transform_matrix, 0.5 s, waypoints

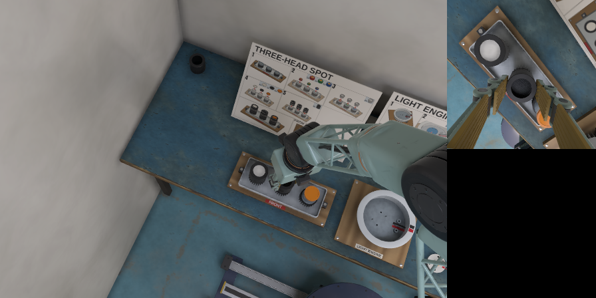R 519 -356 108, 0 1 -100, -74 -67 0, 56. Base. Camera 571 40 1412, 12 -30 -95, -92 -40 1
matrix: 0.674 -0.739 0.001 0.519 -0.739 -0.674 0.006 -0.356 -0.004 -0.005 -1.000 0.108; gripper: 0.056
base: 0.000 0.000 0.000

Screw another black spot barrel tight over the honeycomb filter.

matrix: 0.221 -0.975 0.001 0.519 -0.975 -0.221 0.004 -0.355 -0.003 -0.002 -1.000 0.100; gripper: 0.047
